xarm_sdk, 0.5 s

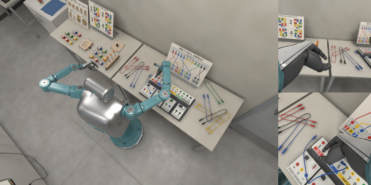R 547 -254 976, -59 32 -74, 80 7 -60, 9, tips 15 30 124, 15 64 126, 6 44 74. L 377 323 1060, 6 -70 -71, -100 -9 0, 9, tips 15 -29 125, 15 -64 126, 6 -44 75. Base. Camera -159 -583 2387, 31 27 -91, 41 -90 -13
right.set_servo_cartesian([546.9, -253.6, 976.0, -141.1, -17.2, 81.8])
right.set_gripper_position(77)
right.move_thumb(14.8, 29.9, 124.4)
right.move_index(15.3, 63.5, 125.5)
right.move_middle(6.5, 43.5, 74.5)
left.set_servo_cartesian([376.9, 323.1, 1060.1, 179.9, -45.0, -84.8])
left.set_gripper_position(83)
left.move_thumb(15.5, -29.3, 124.7)
left.move_index(15.1, -63.8, 125.5)
left.move_middle(6.1, -43.6, 74.8)
base.move(0.0, 0.0, 0.0)

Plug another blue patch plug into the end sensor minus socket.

right.set_servo_cartesian([548.4, -219.7, 958.4, -141.7, 1.9, 53.2])
right.set_gripper_position(78)
right.move_thumb(15.2, 29.9, 124.1)
right.move_index(14.8, 63.7, 125.3)
right.move_middle(6.2, 43.5, 74.8)
left.set_servo_cartesian([376.9, 323.1, 1060.4, 179.9, -45.0, -84.8])
left.move_thumb(15.4, -29.5, 124.7)
left.move_index(14.8, -64.2, 125.5)
left.move_middle(6.0, -43.5, 75.0)
